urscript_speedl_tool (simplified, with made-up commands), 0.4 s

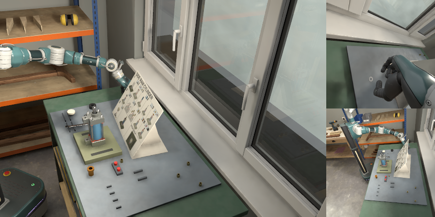R -147 1078 1727, 1 100 0, 95 0 -32, 14, tips 17 27 107, 18 67 108, 6 43 74, -10 40 66, -22 39 60. Base. Camera 1920, 3 56 83, 100 -6 0

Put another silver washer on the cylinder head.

speedl(in_tool([0.000, -0.001, 0.069, -0.01, -0.02, -0.02]), a=5)
rq_move(219)
set_thumb([0.000, 0.000, 0.000])
set_index([0.000, 0.000, 0.000])
set_middle([0.000, 0.000, 0.000])
set_ring([0.000, 0.000, 0.000])
set_little([0.000, 0.000, 0.000])
set_base([0.000, 0.000, 0.000])
